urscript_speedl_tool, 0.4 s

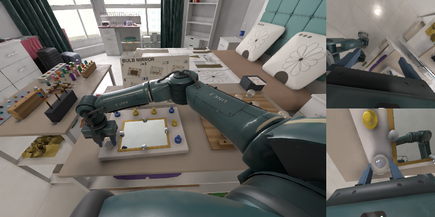R -239 466 294, -2 100 0, 99 2 11, 45. L -413 242 28, 0 100 1, -50 -1 86, 110. Base. Head -26 42. Camera 1328, 0 67 74, 100 0 0

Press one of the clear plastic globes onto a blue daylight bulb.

speedl(in_tool([0.000, 0.007, 0.033, 0.00, 0.00, 0.00]), a=5) # right
rq_move(176) # right
speedl(in_tool([0.000, 0.000, 0.000, 0.00, 0.00, 0.00]), a=5) # left
rq_move(0) # left
set_base([0.000, 0.000, 0.000])
set_head([0.00, 0.00])
